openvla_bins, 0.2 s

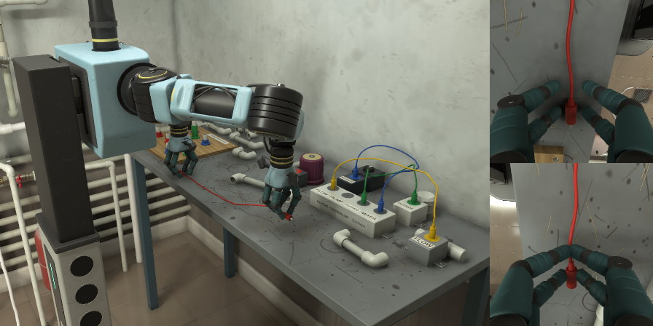R 97 127 1266, 2 92 38, 78 -25 57, 0, tips 18 -6 127, 19 4 127, -19 12 131, -19 -12 131. L -218 28 1644, 1 93 38, -78 25 -58, 24, tips 19 20 131, 19 -20 131, -19 -20 131, -19 20 131. Base. Camera 1511, -2 -93 -38

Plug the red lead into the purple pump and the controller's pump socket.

128 128 128 128 128 128 0 128 128 128 128 128 128 128 128 128 128 128 128 128 129 128 128 128 128 54 128 128 128 128 128 128 128 128 128 128 128 128 128 128 128
